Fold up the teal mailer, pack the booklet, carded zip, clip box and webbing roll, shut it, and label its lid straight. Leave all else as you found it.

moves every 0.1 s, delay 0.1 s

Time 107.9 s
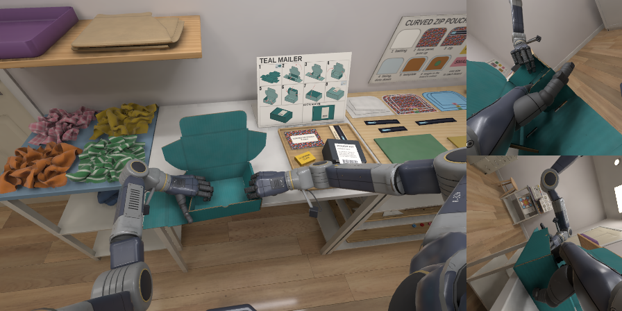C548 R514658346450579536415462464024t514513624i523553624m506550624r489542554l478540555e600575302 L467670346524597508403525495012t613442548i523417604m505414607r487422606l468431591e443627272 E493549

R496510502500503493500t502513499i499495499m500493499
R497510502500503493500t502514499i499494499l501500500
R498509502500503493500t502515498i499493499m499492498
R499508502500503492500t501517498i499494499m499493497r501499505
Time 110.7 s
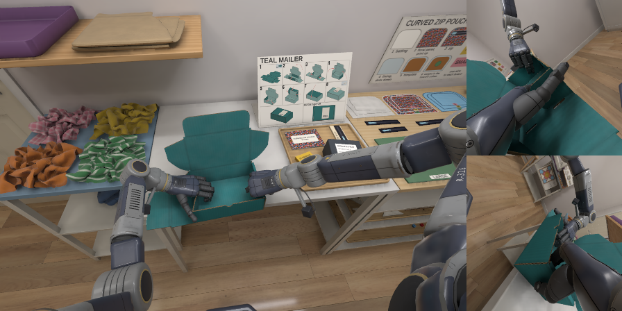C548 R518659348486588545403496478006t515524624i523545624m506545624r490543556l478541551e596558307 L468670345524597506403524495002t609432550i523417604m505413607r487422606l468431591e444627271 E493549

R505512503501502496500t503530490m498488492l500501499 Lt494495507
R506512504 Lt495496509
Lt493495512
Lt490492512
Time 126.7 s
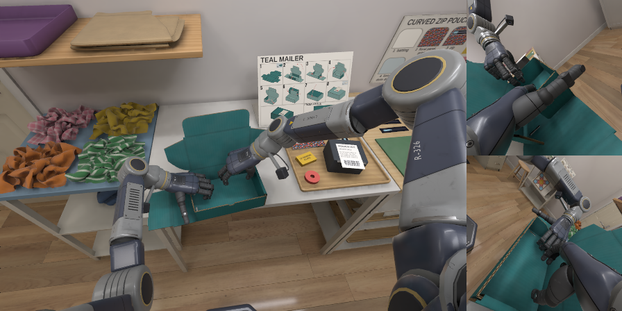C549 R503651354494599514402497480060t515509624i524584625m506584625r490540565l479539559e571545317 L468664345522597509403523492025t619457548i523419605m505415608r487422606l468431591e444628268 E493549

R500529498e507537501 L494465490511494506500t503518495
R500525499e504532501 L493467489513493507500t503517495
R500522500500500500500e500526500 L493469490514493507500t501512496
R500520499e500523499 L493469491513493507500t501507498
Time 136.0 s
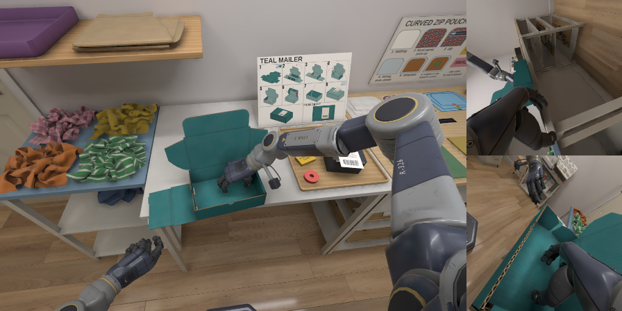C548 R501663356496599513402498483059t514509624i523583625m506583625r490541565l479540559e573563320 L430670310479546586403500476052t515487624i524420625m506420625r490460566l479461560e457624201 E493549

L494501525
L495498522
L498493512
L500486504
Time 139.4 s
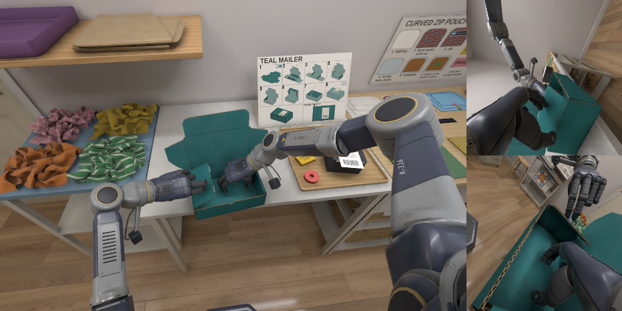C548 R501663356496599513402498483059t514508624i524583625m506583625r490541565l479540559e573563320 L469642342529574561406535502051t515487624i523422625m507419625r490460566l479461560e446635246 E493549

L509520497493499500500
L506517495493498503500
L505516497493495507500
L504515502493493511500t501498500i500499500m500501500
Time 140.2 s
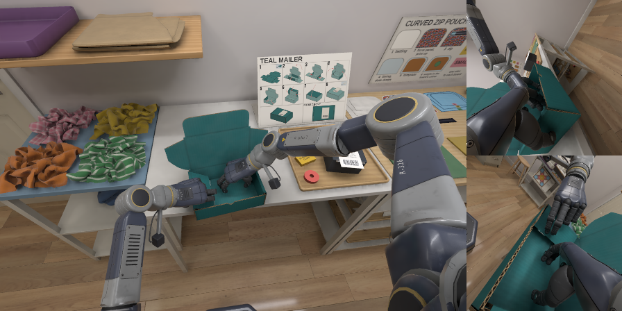C548 R501663356496599513402498483059t514508624i524583625m506583625r490541565l479540559e573562320 L472656341505587549402514484051t514486624i524419625m507422625r490460564l479461558e446635243 E493549

Lr500500497
Lt502495500i500502500l500499498
Lt502497500i500501500m500499500r500499498l500499498
L501503502500500501500t502492500i499504500m500501500l500499499
L500505502499498504500t502486499i499506500m500503499
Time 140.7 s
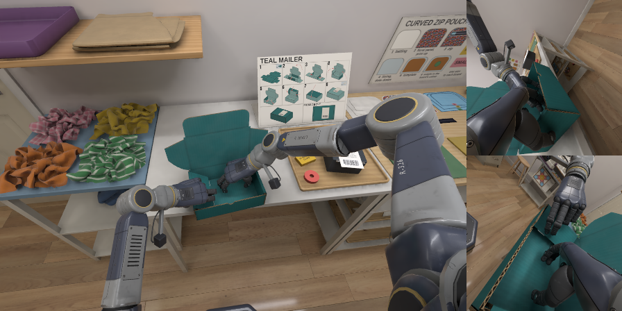C548 R501663356496599513402498483059t514508624i524583625m506583625r490541565l479540559e573563320 L472656341504587549402514483050t514486624i524419625m507423625r490460561l479460555e446635243 E493549

L499506503498496507500t502484498i499508499m500506498
L499506503498496508500t503483498i499509499m500506499
L499507503497496509500t503484497i500509498m500506499
L499510503496494511500t503484497i500509499m499505499r500499499
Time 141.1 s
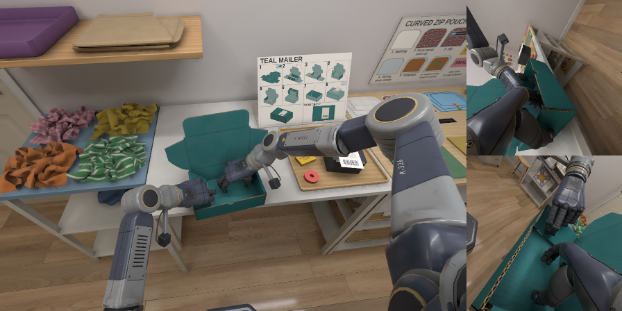C548 R502663356496599513402498483059t514508624i524583625m506583625r490541565l479540559e573563320 L471657341493588547402504478039t514480624i523424625m507428623r490459560l479459554e446635243 E493549

L499509502497494511500t502483497i500509499m499506499l500500499
L499504501498497506500t502483496m500505499
L499501501t503483496i499507499m500505499r500500499
L498500501500501499500t503482495i499507499m500506499
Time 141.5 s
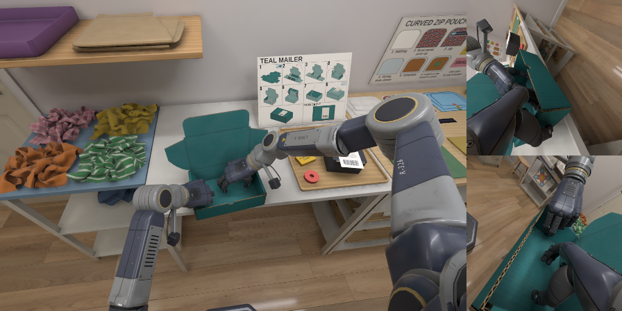C548 R501663356496599513402498483059t514508624i524583625m506583625r490541565l479540559e573563320 L469660341477587543405489471024t514472623i523432624m506435623r490458559l478459554e446635244 E493549

L497500500500501498500t503482495i499508498m500507498
L497499500500500498500t503481494i499510498m500510497r500499499l500499499
L497499500501501498500t503484496r500499498l500499498
L497499500501502497500t503483495i499511498m499511496
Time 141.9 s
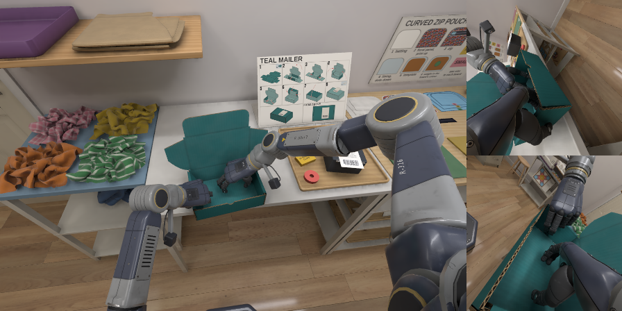C548 R501663356496599513402498483059t514508624i524583625m506583625r490541565l479540559e573562320 L468659341480588543404492472021t515469623i523432625m506434624r490458559l478459553e446635243 E493549

L496498500501502497500t503481494i499512497m499513495r499499498
L496498500501501497500t503479492i499514496m499514494
L496498500501501496500t503477491i498516495m500516493
L496497500501502495500t503477491i498516495m500516493
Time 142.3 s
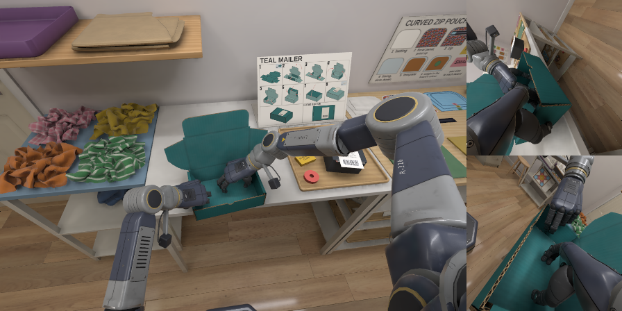C548 R501663356496599513402498483059t514509624i524583625m506583625r490541565l479540559e572562320 L467659340485588545403496475018t515467623i524433625m506435624r490457556l478458551e446635242 E493549

L496497499501503495500t503477491
L495497499501503495500
L495497499501502496500t502476490i499513496m498514494
hold
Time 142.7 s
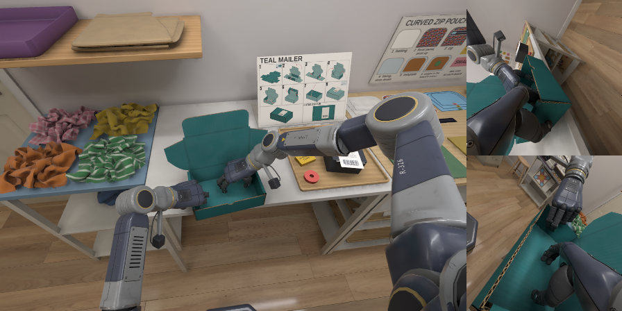C548 R501663356496599513402498483059t514509624i524583625m506583625r490541565l479540559e572562320 L467658340493588547402504479012t516465623i523437624m507439623r489456556l478458551e446635242 E493549

Lt501476490m499516493
hold
hold
hold
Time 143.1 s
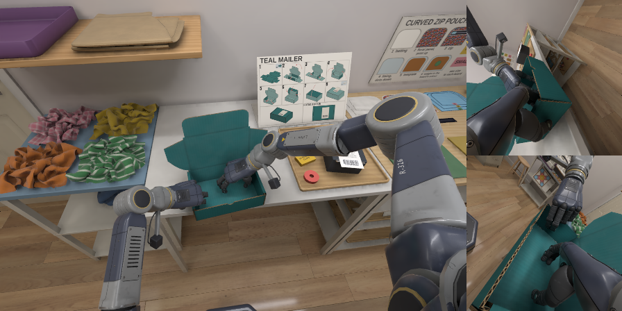C548 R501663356496599513402498483059t514509624i524583625m506583625r490541565l479540559e572562320 L467658340495588547402505480010t516464623i524438624m507440624r489456556l478458551e445635242 E493549

hold
L500499500499498502500t500483494i499508498m499511495
L503500501499497504500t500495499i500502500m500503499
L505502501499497505500t500501500i500499500m500499500
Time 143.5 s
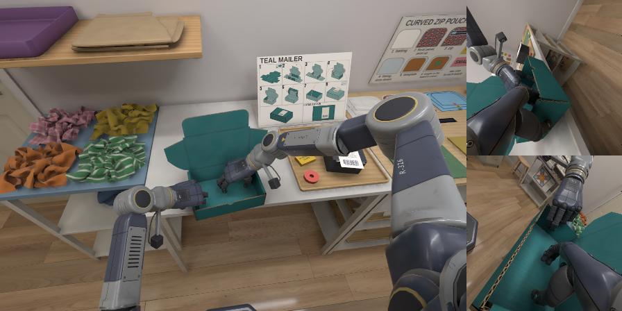C548 R501663356496599513402498483059t514509624i524583625m506583625r490541565l479540559e572562320 L467658340493588547402503479010t516464623i524439625m507440624r489456556l478458551e446635242 E493549

L506503502498496505500t500501499i500497500m500497500
L506503503498496505500t500501499i500495500m500496500
L505503503498497506500t501502499i500495500m500495500r500500501
L505503503498497506500t501505500i500495500m500494501r500503503l500500503
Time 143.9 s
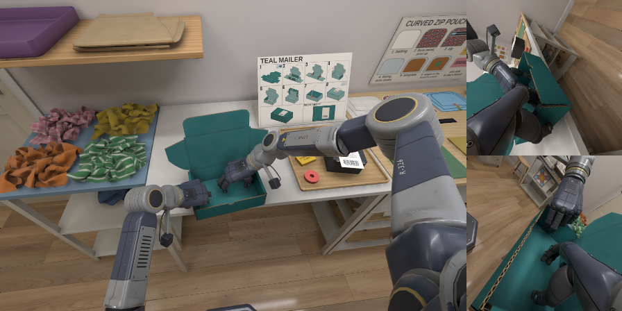C548 R502663356496599513402498483060t514508624i524582625m506583625r490541565l479540559e573563320 L469659341483588544404495473018t515470624i524436625m507438624r489457556l478458551e446635243 E493549

L504503503499497505500t500506500r501503504l501502505
L502503502499499503500t500505500m500497501r501503505l500501503
L501504502i500499501m499498501r500500506l501502504
L500504502500500500500t500500501l501501504
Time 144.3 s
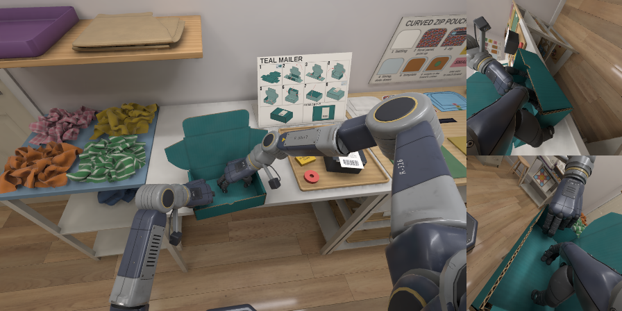C548 R501663356496599513402498483059t514508624i524583625m506583625r490541565l479540559e573562320 L469660341475587542405488470030t515477624i524431625m507432625r490460560l478460555e446635244 E493549

L500504501r500499503l501501503
Lt500498500r500500502l500500502
Ll500500501
hold
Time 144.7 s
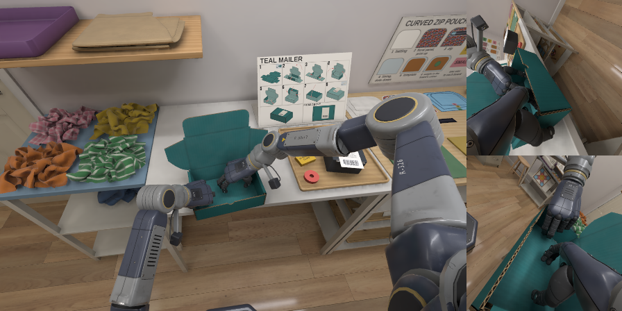C548 R501663356496599513402498483059t514508624i524583625m506583625r490541565l479540559e573562320 L470661341475587542405488470031t515477624i524431626m506431625r490460566l479461560e446635244 E493549

hold
L500500501i500505500m500504500
L499499501t500500501i500506500m500505500
L499499501t500501500i500506500m500505500
L499498501i500506500m500505500
L498498500500500499500i500506500m500505500
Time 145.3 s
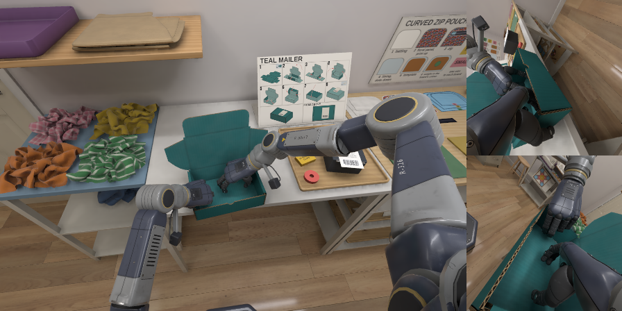C548 R501663356496599513402498483059t514508624i524583625m506583625r490541565l479540559e573562320 L469660341475587542405488470026t515477625i524436626m506435625r490460566l479461560e446635244 E493549

L497498500501501498500i500506500m500505500
L496498499501502497500i500507500m500505500
L495498499501502497500t500499500m500505500
L494499500500501497500i499502499m500505500
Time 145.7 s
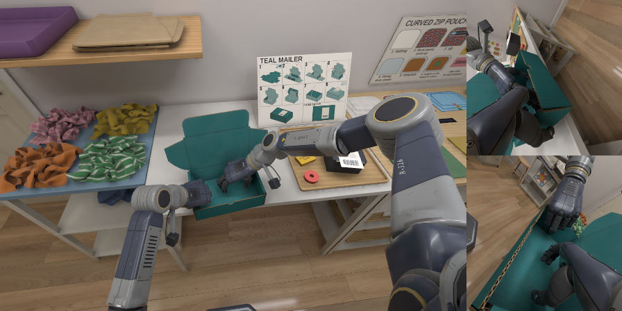C548 R501663356496599513402498483059t514509624i524583625m506583625r490541565l479540559e572562320 L469659341479588543405491472021t515477624i525441627m506442625r490459567l479461560e446635243 E493549

L494499500500501496500m500506499
L493500500501501496500t500494499i498508497m500502498
L492500500501502496500t501485497i498512497m500506496r500500497l500500498
L492501500501502496500t502476493i497517494m499511493l501500497
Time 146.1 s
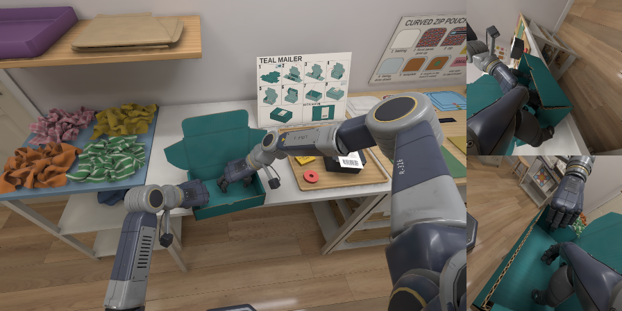C548 R501663356496599513402498483059t514509624i524584625m506583625r490541565l479540559e572562320 L468658340484588545403496475017t515475624i524443626m506444626r490459567l479461560e445635242 E493549

L491501500501501495500t503473490i495520492m499514492r500500497
L491501499501502495500r500500497l501499497
L491500500501502495500t502475490i496522491m499515492r500500497
L494500500m499514493r500500497l500500498
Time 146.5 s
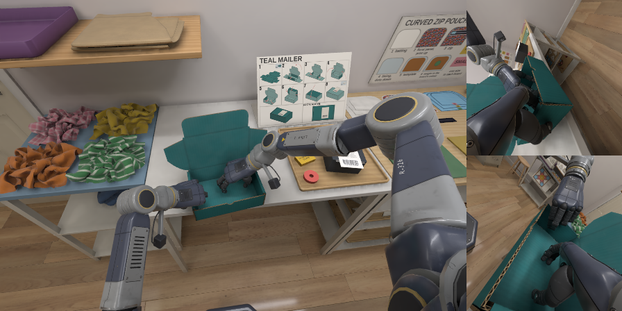C548 R501663356496599513402498483059t514509624i524584625m506583625r490541565l479540559e572562320 L467658340492588547402503478004t516466622i518447625m506447624r490458563l479461556e445635242 E493549

Ll500500498
Lr500500497l500500498
hold
Lt500478491i495518492r500499497l500499498
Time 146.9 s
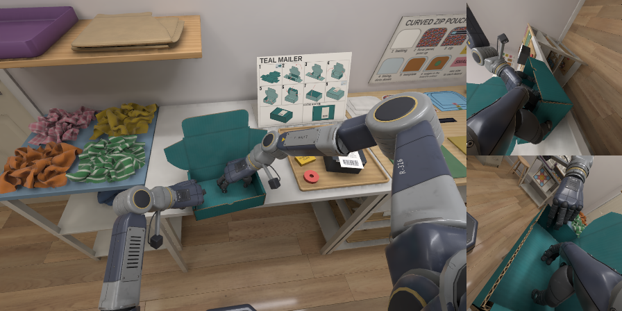C548 R501663356496599513402498483059t514509624i524584625m506583625r490541565l479540559e572562320 L467657340495588547402506480003t516466623i524448626m501447624r490458559l479460553e445635242 E493549

hold
hold
L496502500499498502500t499478491m504515492r500500498l500499499
L497504500499497504500
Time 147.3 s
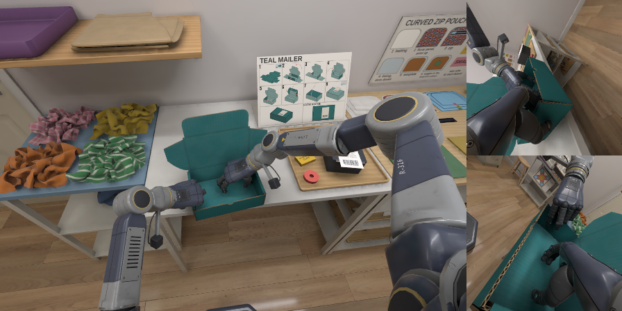C548 R501663356496599513402498483059t514509624i524584625m506583625r490541565l479540559e572562320 L467657340495588547402506479003t516466623i527448626m501447624r490457557l478459552e445635242 E493549

L499505501498497505500
L500507501498497506500i492518492m501513493
L499509500498498505500
L499512500498498503500t499475490i493516492m500511494
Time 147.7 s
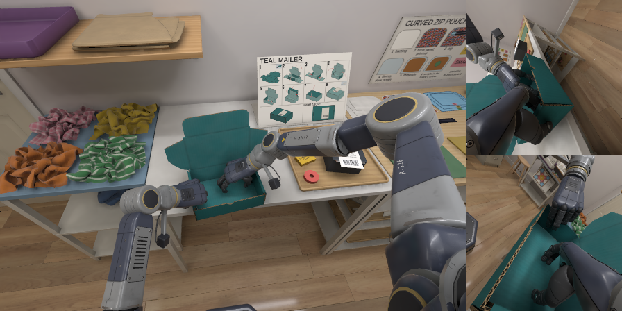C548 R501663356496599513402498483059t514509624i524583625m506583625r490541565l479540559e572562320 L468658341487588546403499475004t516468623i525450626m505449624r490457556l478458551e445635242 E493549

L499514501498499503500
L499515501498499503500
L498515501t504474490i495515493
hold
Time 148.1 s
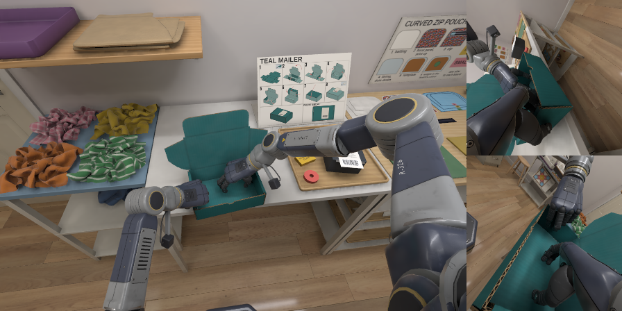C548 R501663357496599514402498483059t514509624i523583625m506583625r490541565l479540559e572563321 L468659341484587546404496473004t513469623i524451625m502450623r490457556l478458551e445635243 E493549

hold
hold
hold
L498517502t505476491i498514493m503509495
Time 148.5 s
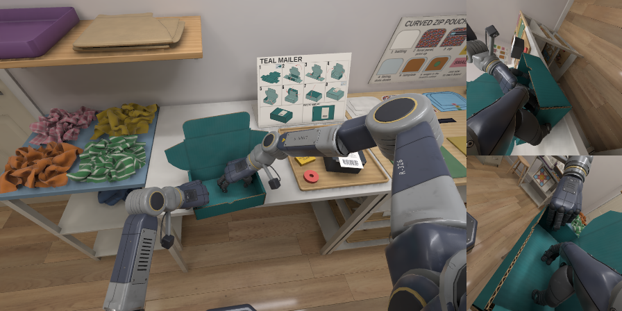C548 R501663357496599514402498483059t514509624i523583625m506583625r490541565l479540559e572563321 L468659341483587546404496473004t512469623i521450625m502450623r490457556l478458551e445635242 E493549

L498521502t505480494i499512495m504507497
L498522502t504483495i498510496m503505498
L497524500t504484495i496507497
L497523500t504485496m500503499
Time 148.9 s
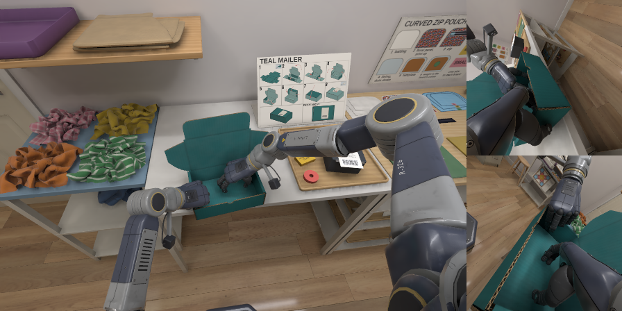C548 R501663357495599514402498483059t513509624i523583625m506583625r490541565l479540559e572563321 L468660342483587547404496473004t513471623i524452625m506451623r490457554l478458550e445635242 E493549

Lt504486496i497506497m500502499
Lt504486497i498505498
Lt503487497m500501499
hold
Lt503487497m500501500
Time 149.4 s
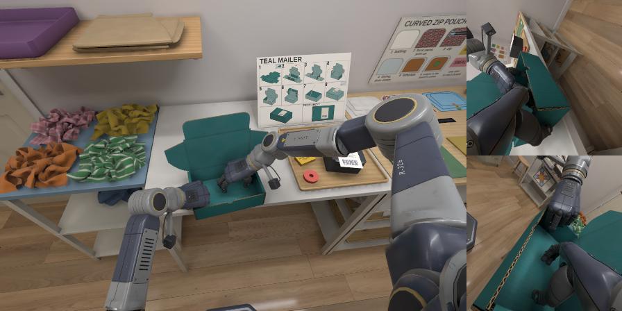C548 R501663357495599514401498483059t513509624i523584625m506583625r490541565l479540559e572563321 L468661342482587547404495473005t513472624i523452625m506451622r489457553l478458550e445635242 E493549

hold
L497515499
L497509500t503488497i498504498
L498503500
L498499500
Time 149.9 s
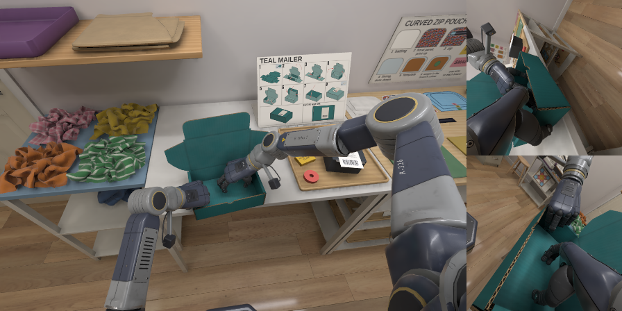C548 R501663356496599514402498483059t514509624i523583625m506583625r490541565l479540559e572563320 L469660341482587545404494473006t513471624i523451625m506451623r490457553l478458551e445635242 E493549

L499498501t503487497i498508497m500504498
hold
hold
Lt501492498i499508497m499504498
hold
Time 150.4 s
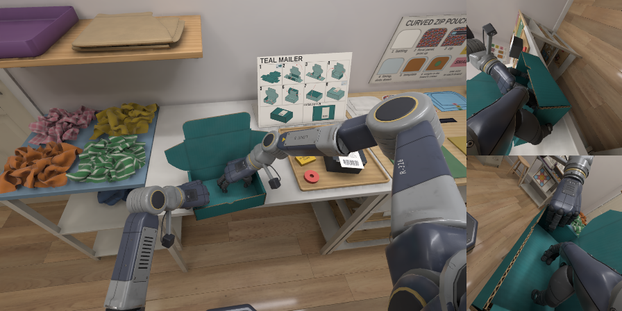C548 R501663356496599513402498483059t514509624i524583625m506583625r490541565l479540559e573562320 L468660340483588545404495474005t514470624i523450626m506450624r490457555l478458551e446635242 E493549

hold
R502509499 L500499500t500491498m500505498
R502504499 L500499500499500501500t500489498
R501498499 L500498500t500488497i496509497m500505498
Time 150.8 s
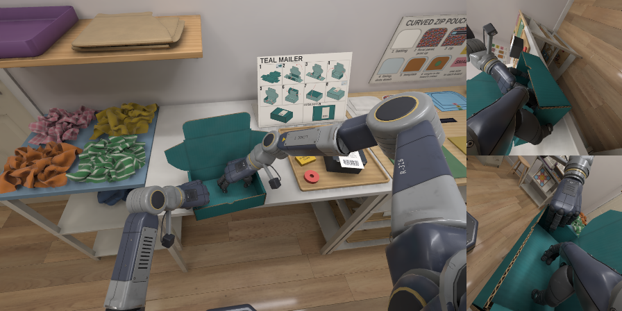C548 R502663355496599513402498482059t514510624i524584625m506583625r490541565l479540559e573562319 L469659340483588544404495473005t514471624i525451625m506450624r490457555l478458551e446635242 E493549

R501493499502500501500 L499497499500499501500
R499494503510501502500 Lt500489497i497507497m499504498
R497498508519501503500t500499500m500501501r500500501l500499501 Lt501490498i499505499m499502499
R497502511523502504500 Li499504499
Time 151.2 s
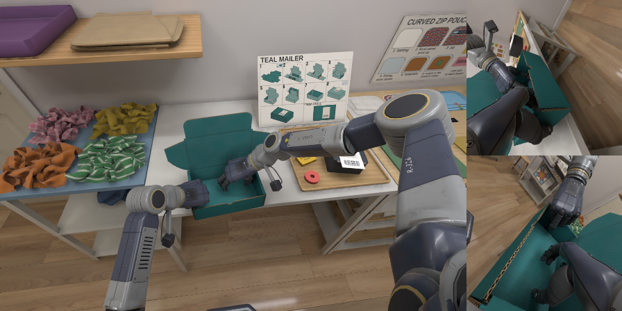C549 R501661356494597523401498483058t515510625i524584626m506583625r490541565l479540559e575560318 L468659339482588544404494473005t513472624i523453625m506451624r490457555l478458551e446635241 E493549

R497503513525503504500i500501500m500501500 Lm500502499
R497504513525502503500 L500501500
R497505513523502503500 L500500501500501500500
R498504513515504502500 L499500508500502500500
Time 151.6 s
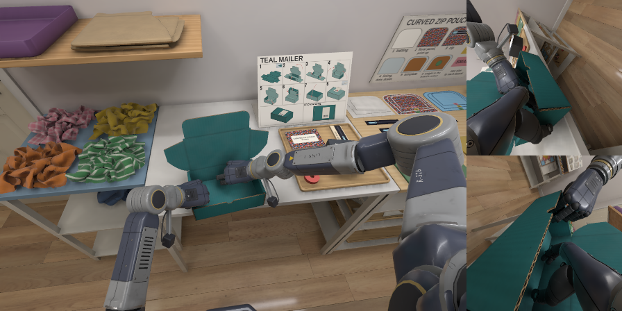C549 R500662364491582557401499486059t515510625i524584625m506584625r490540566l479539560e583568314 L468659340482588544404494473006t514471625i524451625m506450624r490457556l478458551e446635241 E493549

R500502514505505500500 L497500515500504500500
R500501514501504499500 L496500518500504500500t500491497i498507497m500504498
R500502514500504499500i500498500 L496500518500504500500
R500502514500504500500 L496499518500505500500
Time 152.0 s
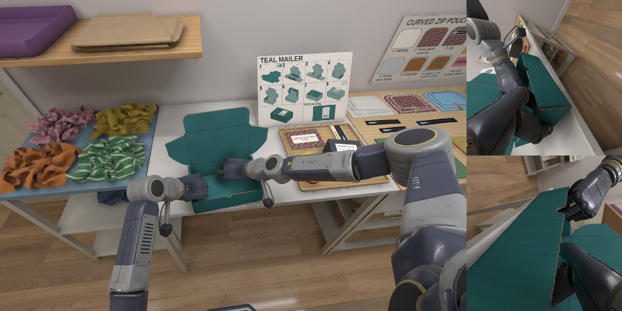C549 R500662370494576564400499492060t515510625i523585625m506584625r490540566l479539560e584575312 L467659346484588545403494478006t514472624i524451625m506451624r490457556l478458551e447634248 E493549

R501501514500505499500 L497499518500505500500
R501501514500505499500 L497499517500504500500
R500501513500504499500i501498500 L497499516501504500500
R500501508 L498500509
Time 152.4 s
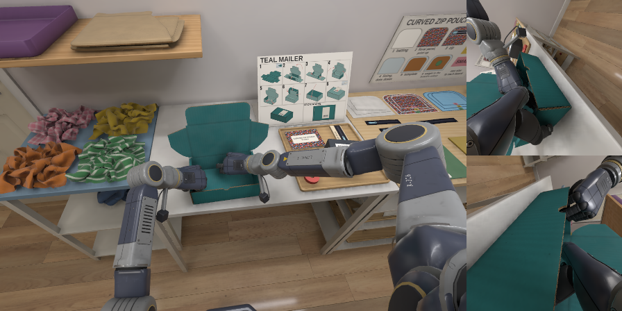C549 R500662377498576565400499499060t515510625i523585625m506584625r490540566l479539560e580574314 L466659355487588545401494485006t514472624i525452625m506451624r490457556l478458551e447632257 E493549

L499499502t499490498i498505498m500502499
R501501500500501500500
Ri501498500
R501500498t500495500i501503501m500505501 Lt500492498i498504498
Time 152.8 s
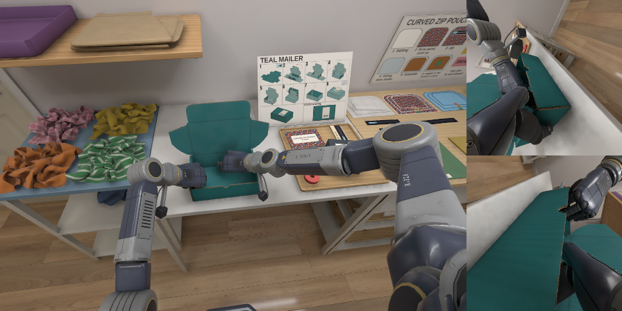C549 R500662378499576565400499500060t515510625i523585625m506584625r490540566l479539560e579574315 L466659357488588546401494486006t514471624i525451625m507451624r490457556l478458551e447631260 E493549

R501492491496499499500t500487500i501510501m500515501 L499500499500501499500t500498499i499502499m500501499
R502482482492499499500t500480498i502522498m499526499 L498499499500501498500t500501500i500499500m500499500
R502472478489499500500t500483498i500518498m500518499 L498498498500501497500t500502500i500498500m500498500
R502465477488498501500i499509498m500507499 L498495498501502497500t500503500i501496500m500496500
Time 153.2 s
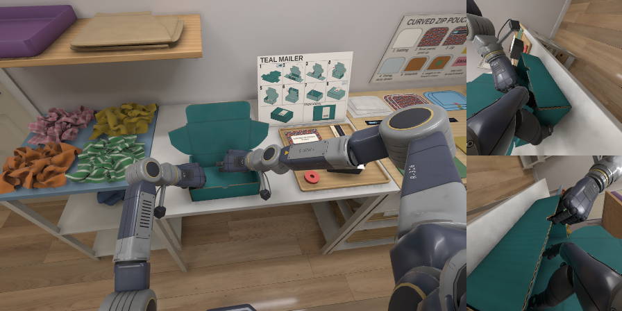C549 R501657372499581558400499499094t515494624i525601625m506605626r490540566l479539560e579566316 L466659356490588546401496487008t514473624i525450625m507450624r490457556l478458551e447631259 E493549

R503459477487498502500i499501500 L498478498501502498500t500504500i501495501m500496500e503497509
R508458478486499502500 L497460498500500498500t500510500i501483500m500484500r500502504l501501504
R527468484488503503500 L492456496498497497500t501516500i500477500m500476501l500501503
R548481490491507505500 L485461492495494495500t501511500i499484500r500502507l501502506
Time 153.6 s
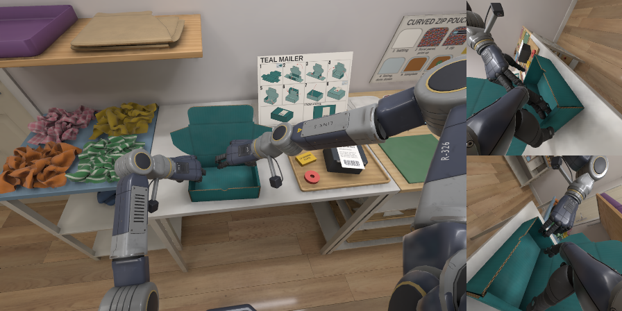C549 R504640363495591542400496498096t515488623i524606624m506607625r490540566l479539560e581544314 L465647356494588547401500488027t514480624i526438626m507439624r490458558l478459553e448630262 E493549

R558487492493508506500 L479469487492489492500t501503500i498488500r500500504l500500503
R559488491494508506500e550508462 L472476482491485489500t500497500m500496500r500500502l500500503
R555486486494508506500e548512456 L466480478492485489500r500500502l500500502
R550483479494508507500 L461482475494486491500t500498500
